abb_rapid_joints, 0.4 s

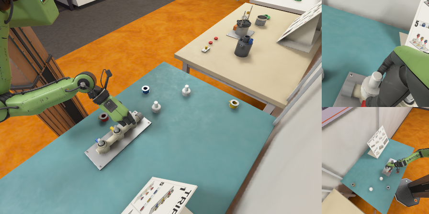R joints -21 33 124 -71 79, 394 -319 65, 24 19 -95, 61 -79 0, 23, tips 13 21 124, 15 74 125, 6 44 74, -10 41 66. Torso joints 814. Base. Camera 521 -742 641, 1 63 -77, 100 -6 -4
MoveAbsJ [-20.7,32.5,123.7,-71.3,79.1], vmax, fine, tool0;
g_MoveTo 23.0;
Set_thumb [13.0,21.0,124.5];
Set_index [14.6,74.4,125.4];
Set_middle [6.0,43.7,73.7];
Set_ring [-9.9,41.1,65.7];
Set_torso [814.4];
Set_base [0.0,0.0,0.0];

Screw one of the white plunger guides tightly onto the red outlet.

MoveAbsJ [-20.4,32.2,123.8,-71.6,79.1], vmax, fine, tool0;
g_MoveTo 24.5;
Set_thumb [-1.3,21.6,124.4];
Set_index [30.5,74.8,125.4];
Set_middle [6.0,43.7,72.9];
Set_ring [-9.8,41.1,65.4];
Set_base [0.1,0.0,0.0];
